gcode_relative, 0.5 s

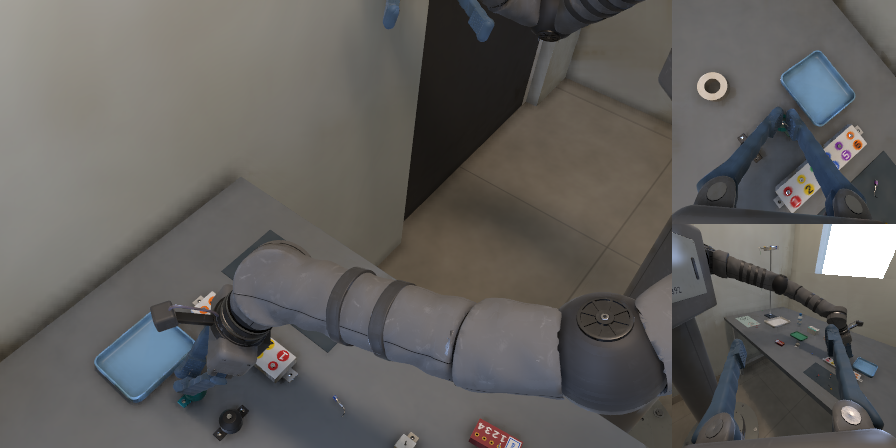R 394 -250 317, 4 100 -7, 97 -3 23, 124. L 789 85 37, 53 -5 -85, -9 -100 0, 4. Camera 653 503 831, -9 -63 -77, -99 16 -1

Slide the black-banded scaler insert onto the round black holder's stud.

T1 G91 G1 X0.0 Y0.1 Z0.0
T2 G91 G1 X-0.5 Y0.6 Z-0.2 A0.1 B0.0 C16.6 S0.0
